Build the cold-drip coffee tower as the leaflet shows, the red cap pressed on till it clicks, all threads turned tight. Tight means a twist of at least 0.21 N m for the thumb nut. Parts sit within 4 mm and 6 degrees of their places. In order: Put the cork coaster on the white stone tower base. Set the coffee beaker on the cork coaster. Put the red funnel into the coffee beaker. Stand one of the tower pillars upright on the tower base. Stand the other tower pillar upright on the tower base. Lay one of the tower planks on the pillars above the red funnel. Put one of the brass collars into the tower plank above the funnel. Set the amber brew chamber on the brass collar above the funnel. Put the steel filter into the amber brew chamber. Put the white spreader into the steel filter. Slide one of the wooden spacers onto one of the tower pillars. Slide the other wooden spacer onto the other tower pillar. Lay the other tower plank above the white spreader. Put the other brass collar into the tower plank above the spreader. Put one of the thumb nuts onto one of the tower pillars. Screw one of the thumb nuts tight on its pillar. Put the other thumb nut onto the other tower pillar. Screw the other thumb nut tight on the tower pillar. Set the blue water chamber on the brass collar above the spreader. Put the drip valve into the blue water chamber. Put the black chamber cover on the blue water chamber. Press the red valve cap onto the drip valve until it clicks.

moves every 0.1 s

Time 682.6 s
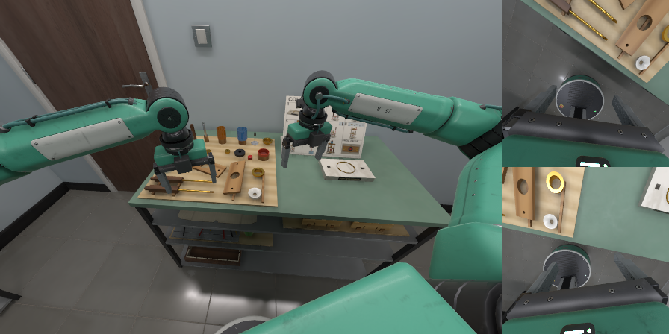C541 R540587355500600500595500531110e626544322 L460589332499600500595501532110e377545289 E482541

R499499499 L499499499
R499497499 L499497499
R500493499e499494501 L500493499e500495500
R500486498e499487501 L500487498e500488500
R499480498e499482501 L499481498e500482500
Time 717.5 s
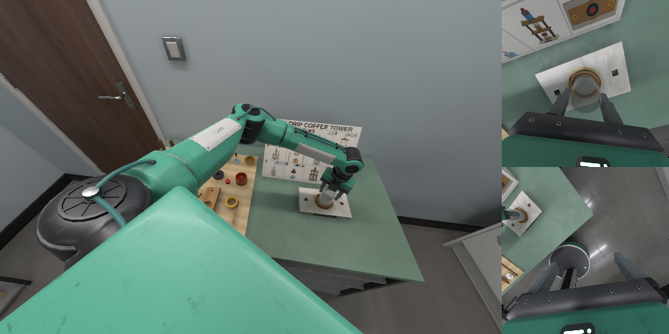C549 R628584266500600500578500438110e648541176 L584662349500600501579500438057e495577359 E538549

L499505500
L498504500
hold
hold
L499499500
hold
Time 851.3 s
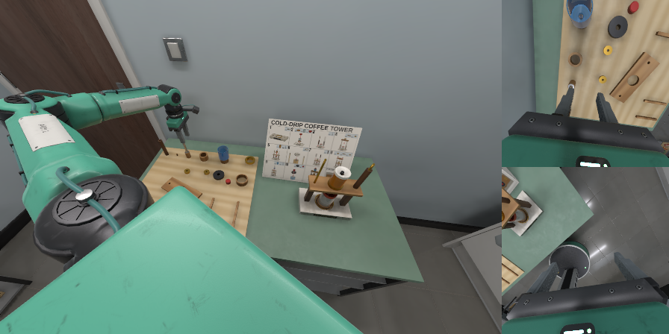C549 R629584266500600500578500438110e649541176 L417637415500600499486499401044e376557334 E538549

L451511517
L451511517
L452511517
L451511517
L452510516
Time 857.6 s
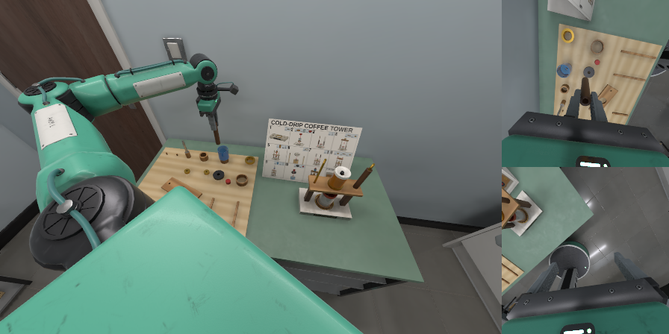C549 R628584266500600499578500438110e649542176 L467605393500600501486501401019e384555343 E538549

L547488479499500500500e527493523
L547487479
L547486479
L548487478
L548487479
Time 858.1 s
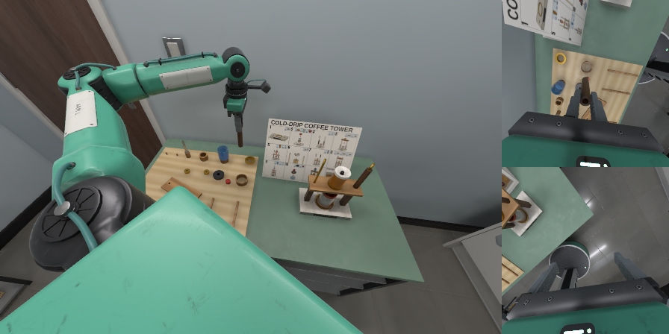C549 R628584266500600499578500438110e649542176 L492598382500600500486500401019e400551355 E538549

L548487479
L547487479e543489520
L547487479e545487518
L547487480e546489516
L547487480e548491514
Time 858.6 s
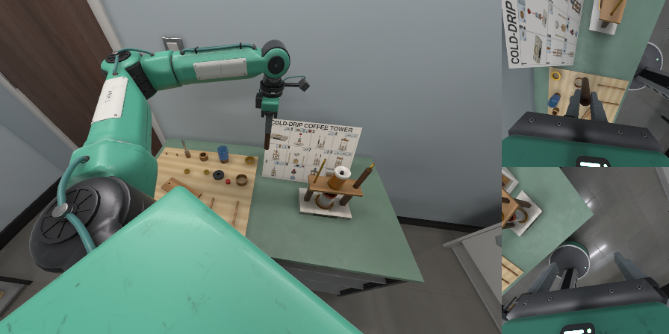C549 R628584266500600499578500438110e649542176 L518591371500600500486500401019e422545365 E538549

L547487479e548488511
L547487480
L547487480
L547487480
L547488480e552489500
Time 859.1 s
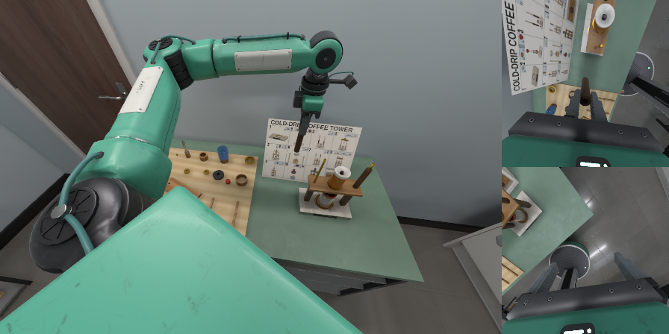C549 R628584266500600500578500438110e649542176 L544585361500600500486500401019e448540370 E538549

L547488480
L546491479
L543495481
L534499485
L522501490
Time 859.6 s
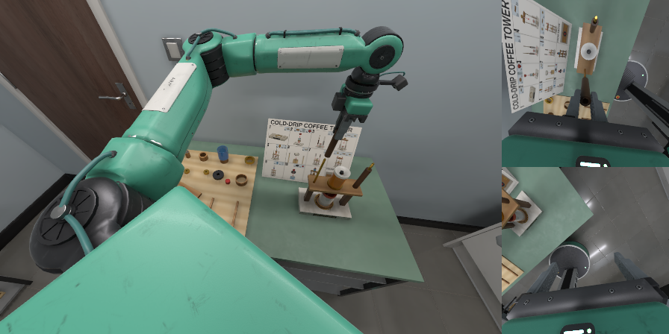C549 R628584266500600500578500438110e648542176 L565582352500600500486500401019e472536367 E538549

L509501495e512498497
hold
hold
L498499500
hold
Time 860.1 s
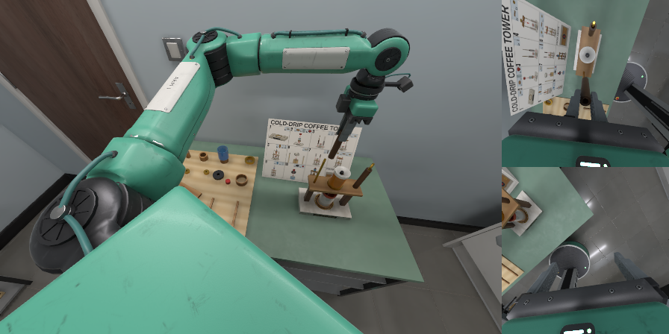C549 R628584266500600500578500438110e649542176 L568583350500600500486500401019e475536366 E538549

hold
L498499500
L497500501
hold
hold
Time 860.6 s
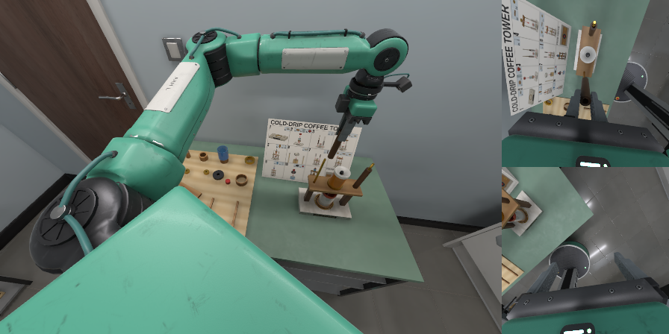C549 R628584266500600500578500438110e648542176 L568583351500600500486500401019e475536366 E538549

hold
L497500500
L495501500
L494502501
L494502501
L494502501
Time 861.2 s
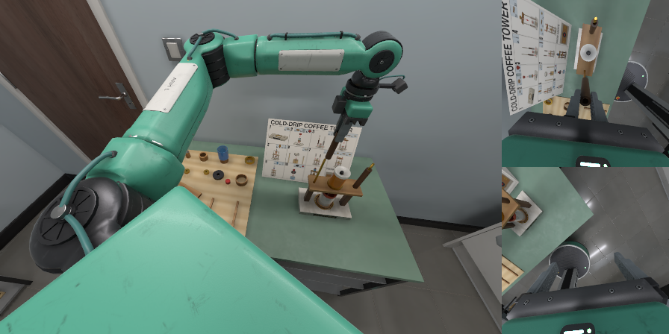C549 R628584266500600500578500438110e648542176 L566584351500600500486500401019e473536367 E538549

L494502501
L494502501
L496503501499500500500
L497504500
L498505500499500499500
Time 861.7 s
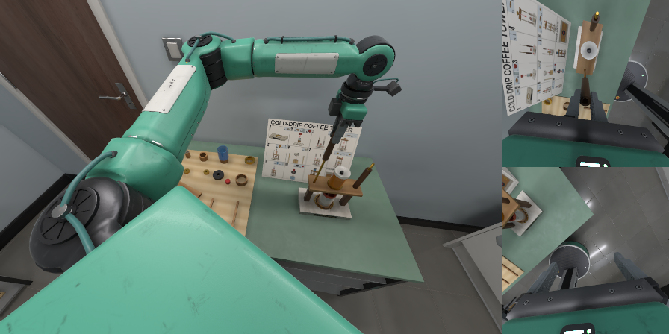C549 R628584266500600500578500438110e648542176 L565586352500600499486499401019e471538368 E538549

L498505501
L497504502498500499500
L497503502498500498500
L497503502498500498500
L497504501
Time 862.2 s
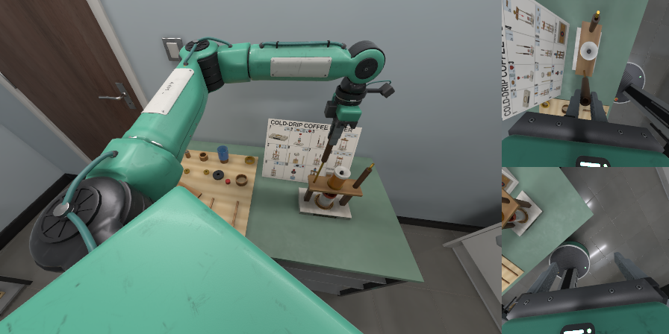C549 R628584266500600500578500438110e649542176 L564589353503600496486497401019e469540368 E538549

L498505500
L498505499
L499505499
L498505500
L498505500
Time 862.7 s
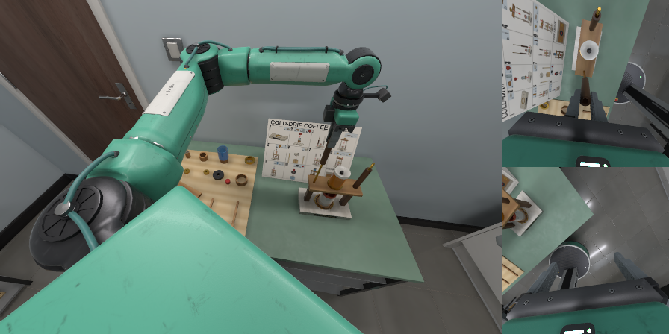C549 R628584266500600500578500438110e648542176 L564592353503600496486497401019e469542369 E538549

L498504500
L499502500
hold
hold
L499501499
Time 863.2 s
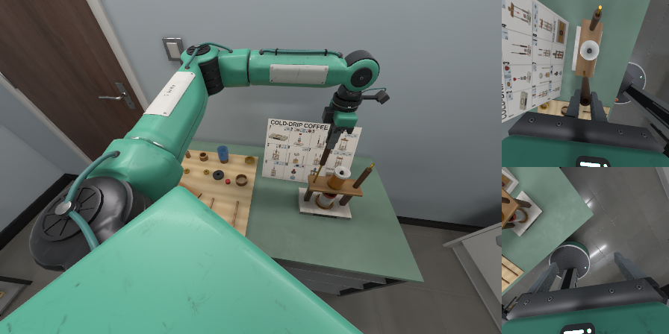C549 R628584266500600500578500438110e648542176 L564593353503600496486497401019e469543369 E538549

L500509497502500501500
L501518495504500503500
L501526496e510507499
L500531498e506510500
L498533500
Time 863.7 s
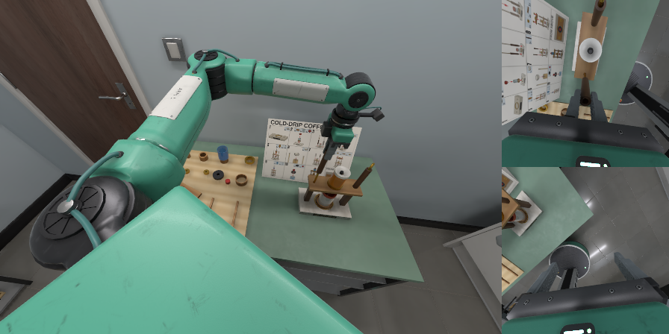C549 R628584266499600500578500438110e648542176 L565606352500600500486500401019e472546369 E538549

L498533500
L498530500
L499527499
L499519499
L499511499
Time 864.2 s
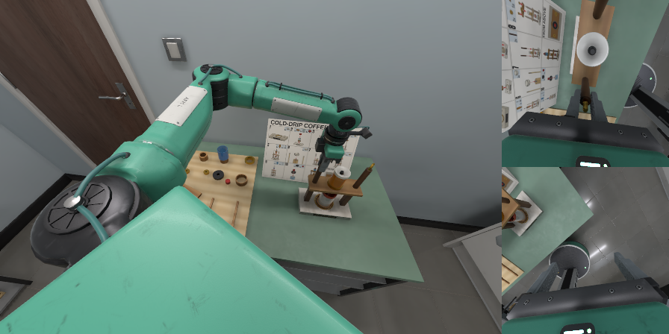C549 R628584266500600500578500438110e648542176 L565620352500600500486500401019e472554369 E538549

L498505500
hold
hold
L499499499
hold
hold
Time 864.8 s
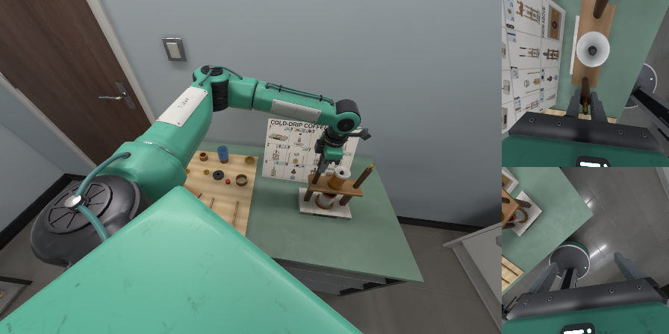C549 R628584266500600500578500438110e648542176 L565621352500600500486500401019e472555369 E538549

hold
L498499500500500500514
hold
hold
L499499499
L499494499
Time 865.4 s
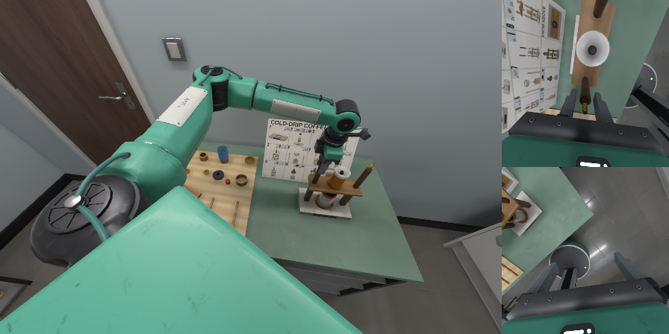C549 R628584266500600500578500438110e648542176 L565621352500600500486500401033e472555369 E538549

L499484500
L499472500
L499464499e500481499
L496466499500501500514
L490477500
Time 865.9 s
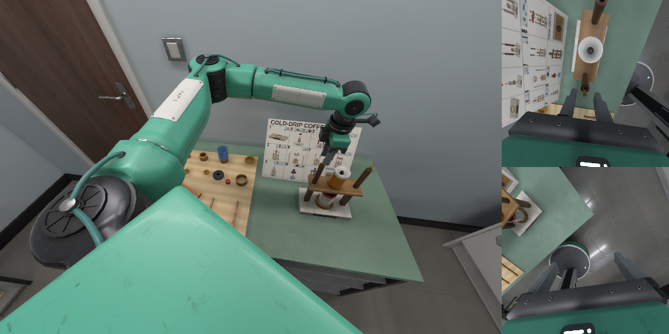C549 R628584266500600500578500438110e648542176 L564607352500600500486500401033e471547369 E538549

L480492502500501500528
L467506503500502500500
L458515504500503500540
L452519504500503500531
L450521503500503500523e454509501
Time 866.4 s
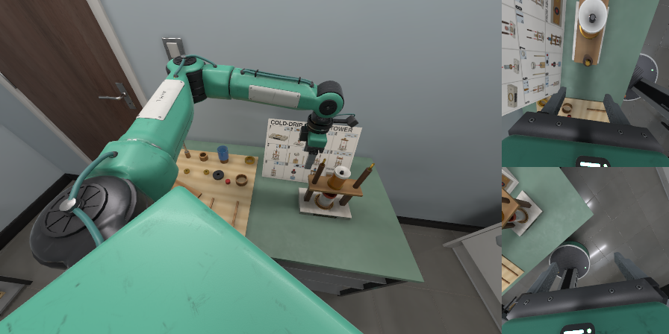C549 R628584266499600500578500438110e649542176 L547610354500600500482500402074e454550371 E538549

L451522504500503500500e454508498
Re500497502 L452521504499504500500e454510496
L451521504500504500500e453512494
L451520503500503500500e454509492
L451522503500503500500e454510488
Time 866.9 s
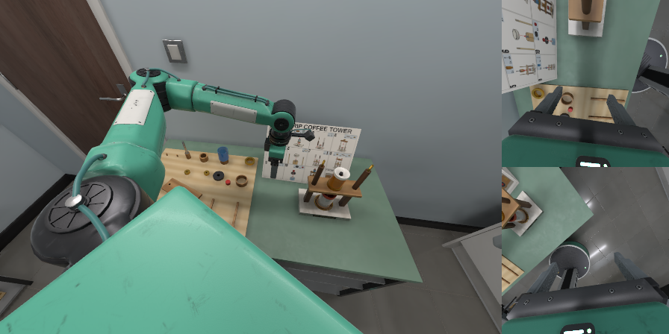C549 R628585266500600500578500438110e649541175 L521624356501600500475500403088e428556368 E538549

L451521504500503500500e454508485
L452520504500503500500
L451521503500504501500
L452521503500504500500
L452521504500503500500
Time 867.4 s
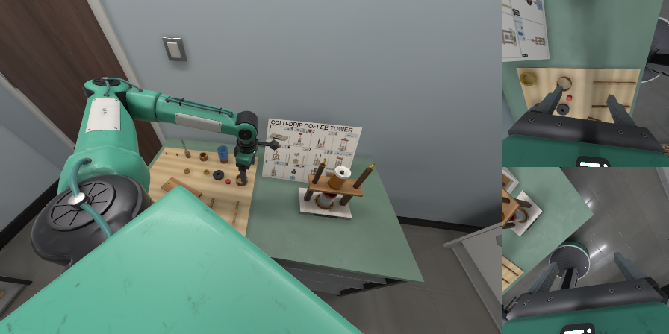C549 R628584266500600500578500438110e649541176 L495634359500600500469500405088e403559357 E538549

L452521503500503500500
L452521504500503500500
L452521504500503500500
L452521504500503500500
L452520504501504500500
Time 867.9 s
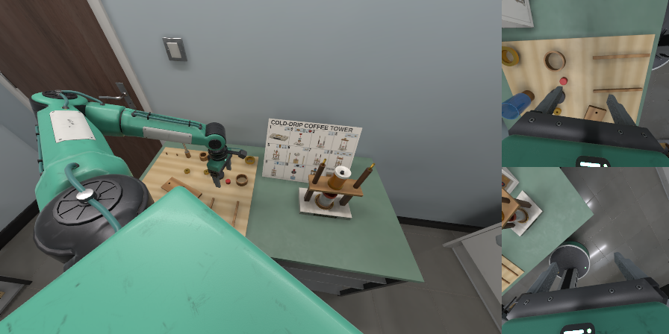C549 R628584266500600500578500438110e649541176 L469646362501600500463500407088e382559341 E538549

L452521504501504500500
L451522504500503501500
L453521504500503501500
L452521504501503500500e482495476
L452520504501503500500e483496476
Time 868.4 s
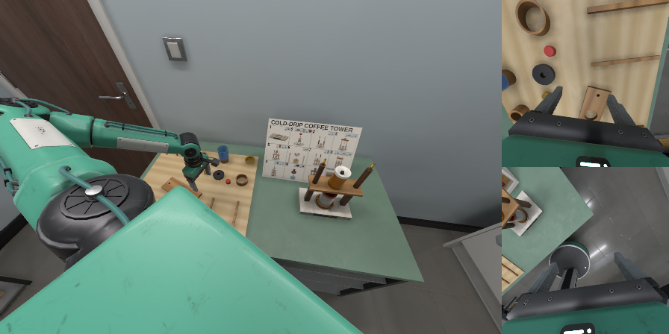C549 R629584266500600500578500438110e649541176 L443658364500600500457500410088e370556327 E538549

L451520504500503500500e486496480
L453520504500503500500e490496484
L454521504501503500500
L461517503501503500500
L470512502
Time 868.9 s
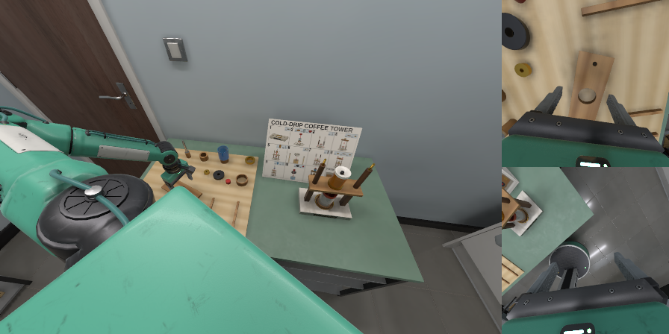C549 R629584266500600500578500438110e649541176 L418670367500600500452500412088e365554318 E538549

L483506501500501500500
L494502500
hold
L500499499
hold
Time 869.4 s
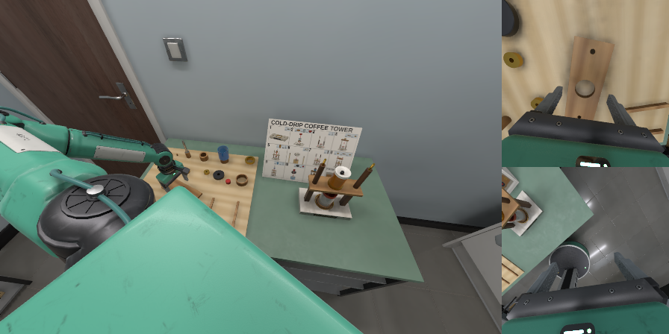C549 R629584266500600499578500438110e649541176 L414672367500600500451500413088e365554317 E538549

L500504499
L500513500500501501500
L500519500
L500520500
L500514499
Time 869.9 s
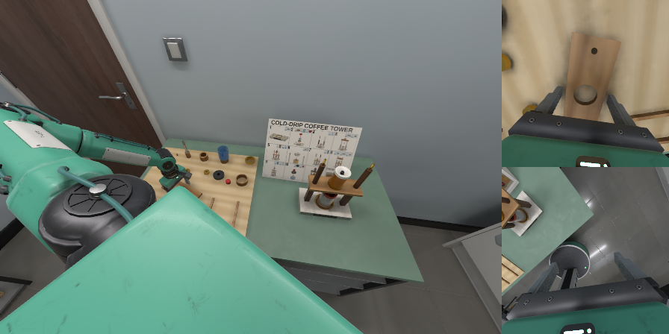C549 R629584266500600499578500438110e649541176 L414680367499600500450500413088e368555323 E538549

L500505499
hold
hold
L500499499
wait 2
L501499498
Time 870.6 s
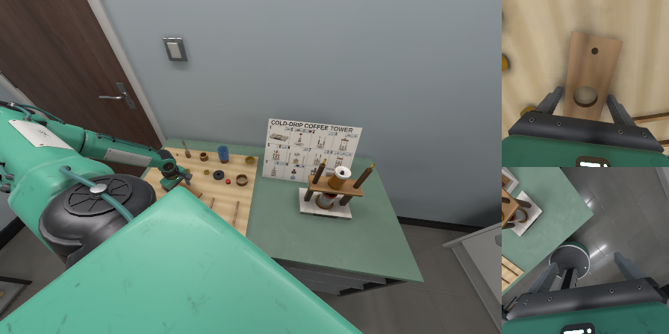C549 R629584266500600500578500438110e649541176 L414681367500600500450500413088e369555324 E538549

hold
hold
hold
L500499499501501500477
hold
L500499499500500500500
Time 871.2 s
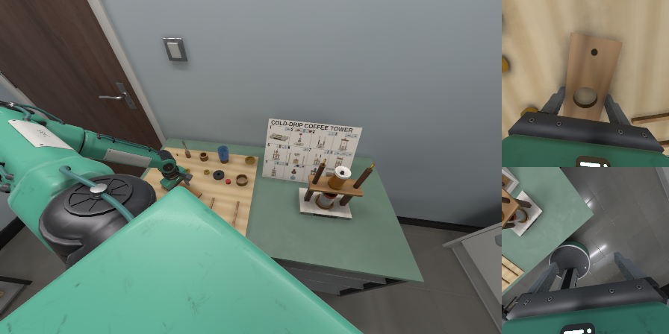C549 R629584266500600500578500438110e649541176 L414681367500600501449500414074e369555324 E538549

hold
hold
hold
L500489499
L502479499
L509471499e491498485
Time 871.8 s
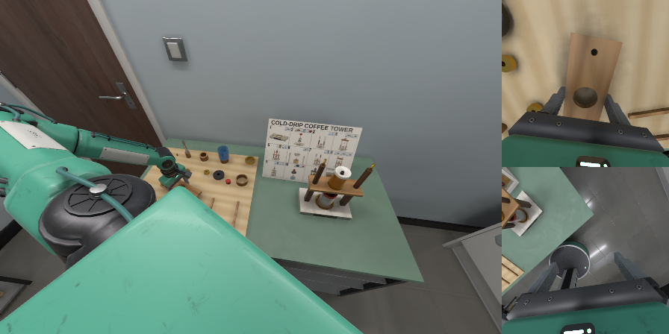C549 R629584266500600499578500438110e649541176 L415675367499600500450500414074e367554321 E538549

L518467499500499500500e493500487
L530467499500498500500
L539470498500497500500
L546472499500497500500
L547474499500498500500
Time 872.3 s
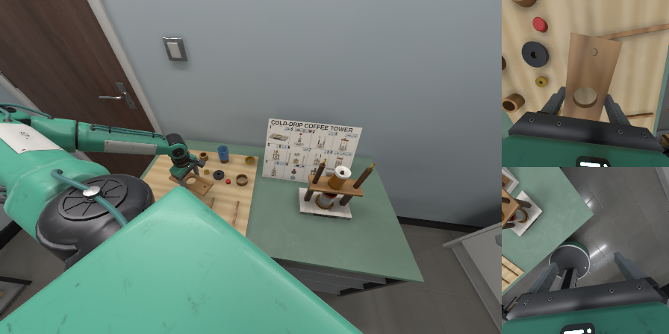C549 R629584266500600499578500438110e649541176 L434659367499600501454500411074e367555321 E538549

L547474498500498500500
L546474498500497500500
L546473498500497500500
L546474498500497500500
L546474498499497500500
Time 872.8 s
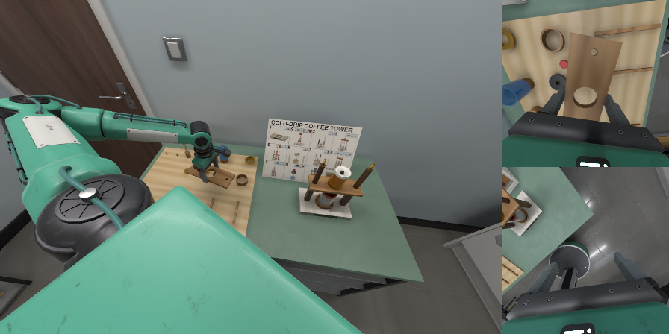C549 R629584266500600499578500438110e649541176 L459645367499600501458500409074e376558334 E538549

L546474499499497500500
L546474499500497500500
L545474498500497499500e533499531
L546474499500497499500e534495530
L546473499500497500500
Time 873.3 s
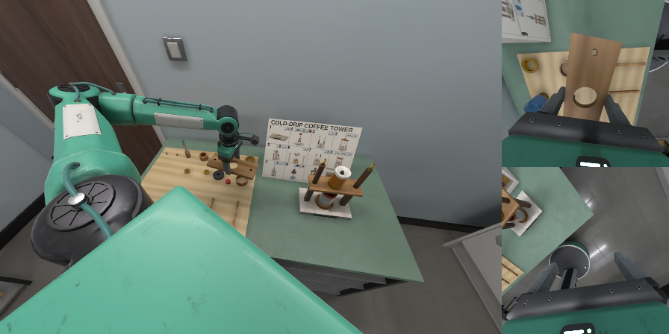C549 R628584266500600499578500438110e649541176 L485631366500600500464500407074e392558350 E538549

L546474499500497500500
L546474499500498500500
L545474499500498500500
L545473499501497500500
L545474499500497500500
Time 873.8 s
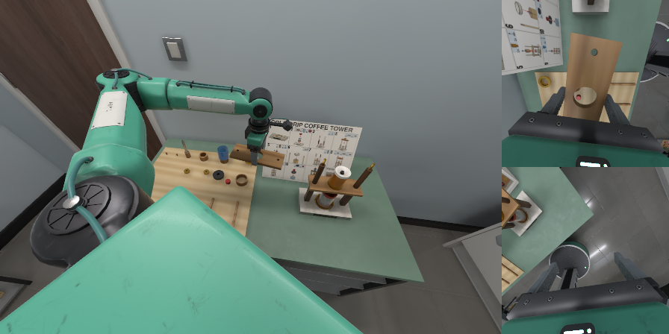C549 R628584266500600499578500438110e649541176 L510617366499600501469500405074e414555363 E538549

L546474499500497499500e546487516
L546474499500497499500
L547473499501497500500
L546474499500497500500
L545476499500497500500
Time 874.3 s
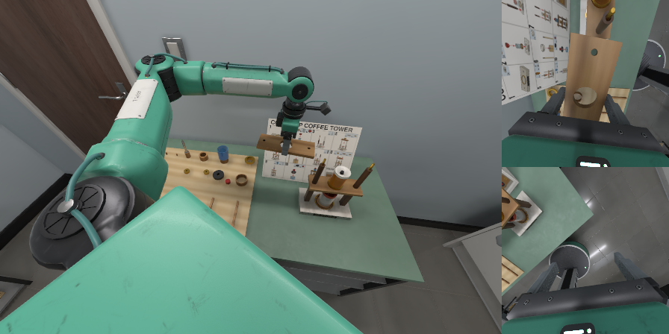C549 R628584266500600500578500438110e648541176 L535604365499600500475499403074e438548370 E538549

L545483499500497499500
L547491499501497499500e550493501
L549498500501497500500e550497499
L551499500500497500500e553498496
L552500499500497499500
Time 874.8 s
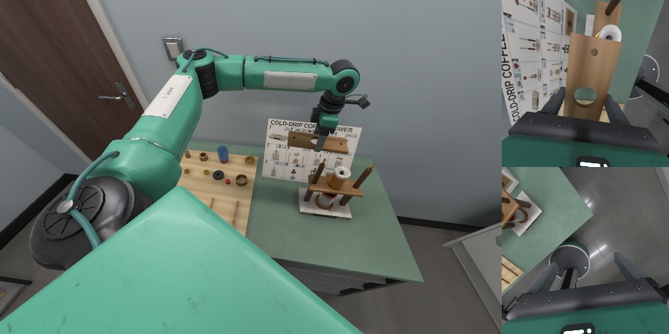C549 R628584266500600500578500438110e648541176 L561601365498600500480499402074e465545370 E538549

L552501499501497499500
L551502500501496499500
L546503500
L536503500500498499500
L524503500500498499500
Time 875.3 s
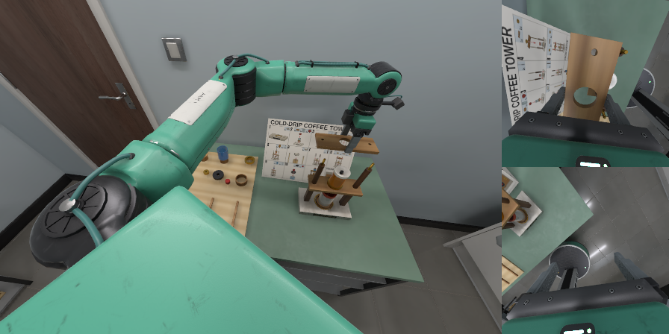C549 R628584266500600500578500438110e648541176 L585603365499600500485500401074e490547364 E538549

L510501501
L501499500
Le503498499
hold
hold
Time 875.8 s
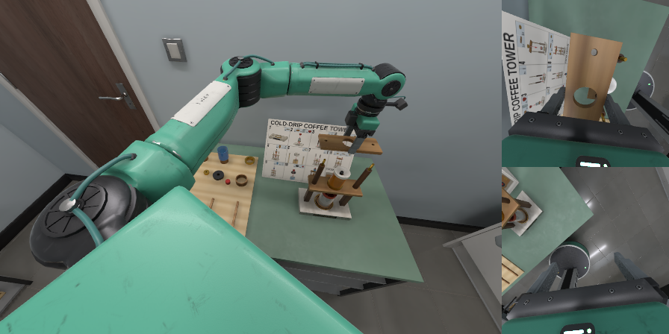C549 R628584266500600500578500438110e648541176 L588603365500600500486500401074e493547362 E538549

hold
hold
L497499501
L496499501
hold
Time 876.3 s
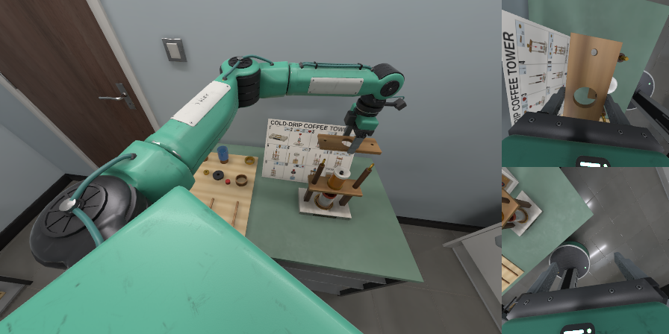C549 R628585266500600500578500438110e648541175 L587604365500600500486500401074e492547362 E538549

hold
hold
L498499492
L496499484
L495500478
L495500475
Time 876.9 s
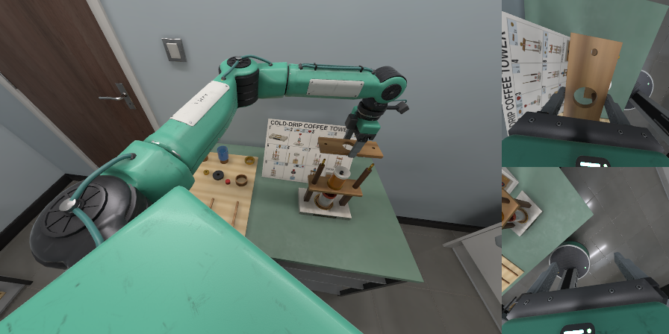C549 R628585266499600500578500438110e648541175 L586604359500600500486500401074e491548363 E538549

L495500474
L495501476e502498499
L496504482
L497506490
L498504496
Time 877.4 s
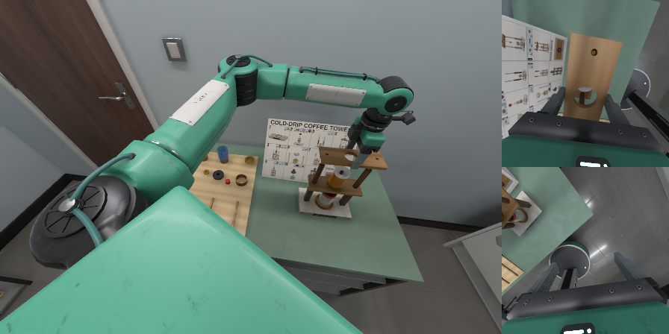C549 R628584266499600500578500438110e648541176 L585606349500600500486500401074e491547363 E538549

L498501499
hold
hold
hold
L498501500
L498503500499500499500
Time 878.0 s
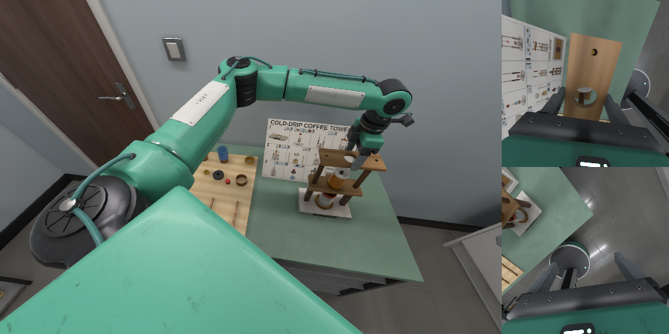C549 R628584266500600500578500438110e648541176 L585607349500600500486500401074e491548363 E538549

L498505500
L498504500498500499500
L498504500498500498500
L498504501498500498500
L498504501498500498500
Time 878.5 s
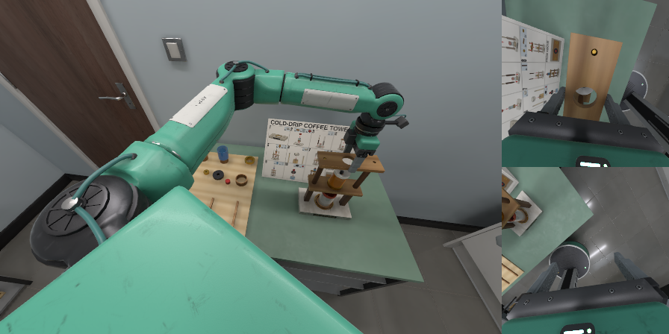C549 R628584266500600500578500438110e648541176 L584610349502600496486497401074e489550364 E538549

L498504500
L498505500
L498505499
L499505499
L499504500
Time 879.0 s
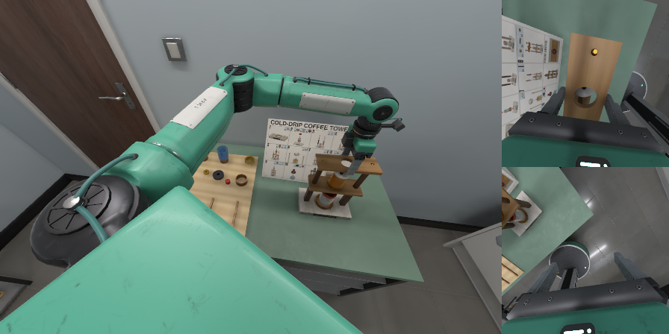C549 R628584266500600500578500438110e648541176 L584613349503600496486496401074e489553364 E538549

L498504500
hold
hold
hold
L499501499502500502500
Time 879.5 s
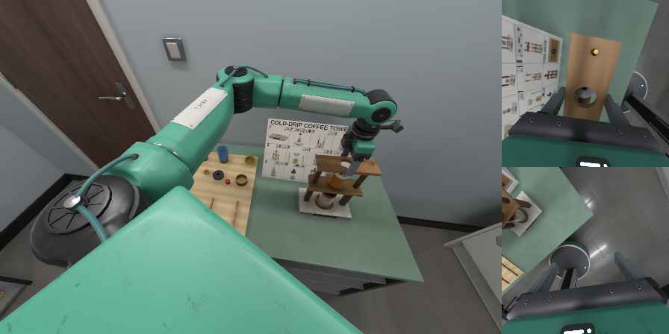C549 R628584266500600500578500438110e648541176 L584614349503600496486496401074e489553364 E538549

L499503499505500504514
L500502499
hold
hold
L498498500
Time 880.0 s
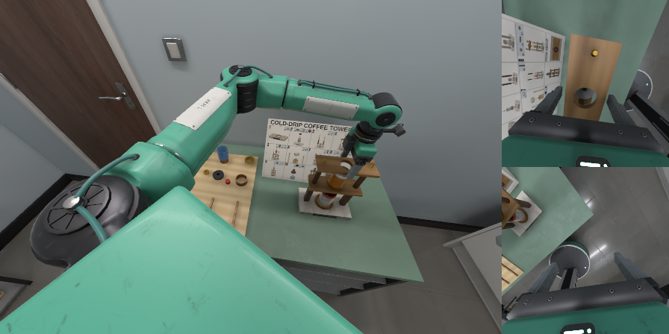C549 R628584266500600500578500438110e648541176 L585615349500600500486500401088e491553363 E538549

L498489500
L498478500e501488499
L495469501e497483500
L489468502500500500497
L475477508
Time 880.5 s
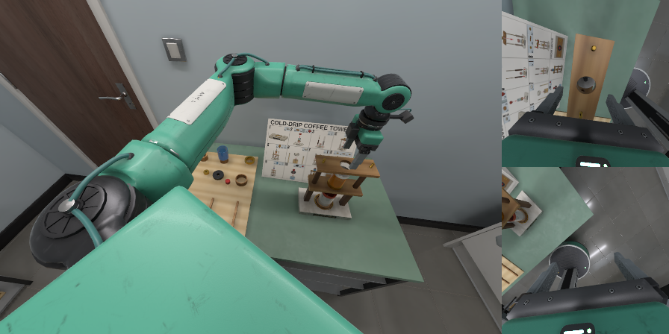C549 R628584266499600500578500438110e648541176 L582603350500600500486500401085e489546364 E538549

L461490514
L452497518e455500513
L449500520500500500497e453499511
L450504521e453504509
L453509522e456506506
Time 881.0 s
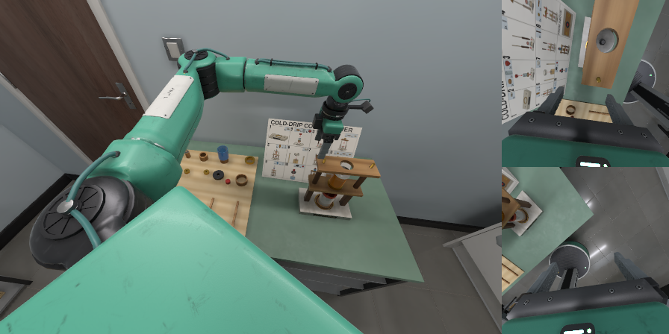C549 R628584266500600500578500438110e648541176 L557603360500600501486500401082e466546370 E538549

L454514524
L455517527
L455519528
L457519529500500500497e460509498
L458518531e463507496
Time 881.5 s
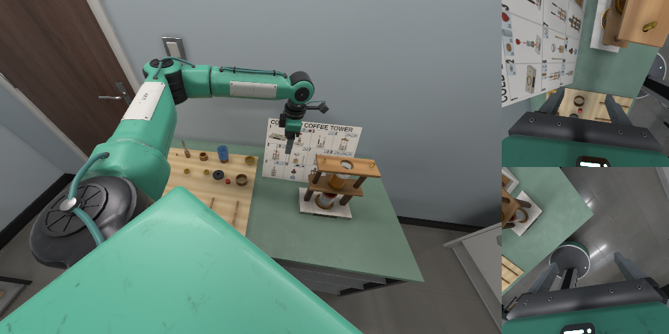C549 R628584266500600500578500438110e649541175 L534612376500600500486500401079e442551370 E538549

Re500498502 L460518532e467508496
L461518534e471511495
L463517535e473506494
L463520536
L465519537
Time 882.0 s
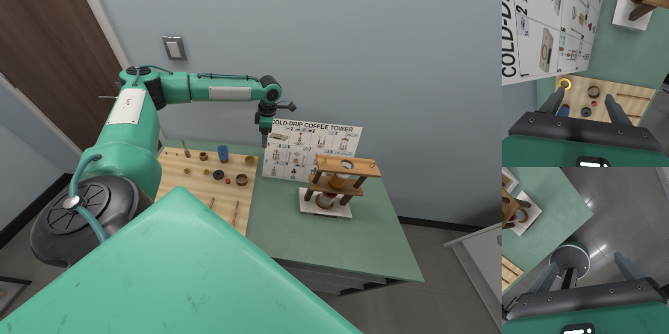C549 R628583266500600500578500438110e649540176 L514622395500600500486500401079e426554367 E538549

L468524535
L472531532
L479539525
L485546519e506514501
L489550515e510516502
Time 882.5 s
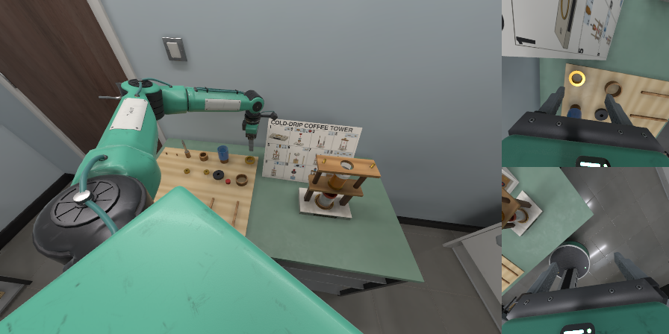C549 R628584266500600500578500438110e649541175 L502644410499600499486499401079e422562366 E538549

L491550514e512519502
L490550513e513521502
L491546512e513520501
L493535509e511518500
L495524506e509512500
